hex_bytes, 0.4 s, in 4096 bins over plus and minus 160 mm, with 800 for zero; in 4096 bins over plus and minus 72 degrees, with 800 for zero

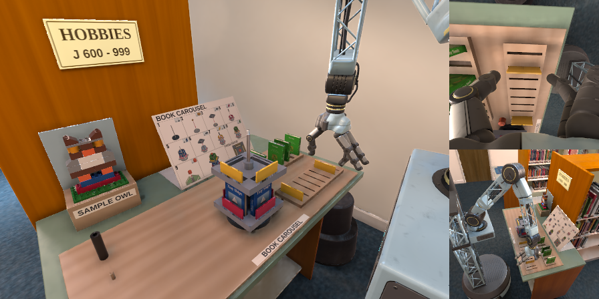R 378 412 762, -1 100 -1, 65 0 -76, 96, tips 0 -61 176, 30 123 159, 0 58 178, -30 125 157. Camera 499, -2 43 90, 100 5 0

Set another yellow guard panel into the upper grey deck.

7F68048438008007F55F1800800800800800800800800800800800800
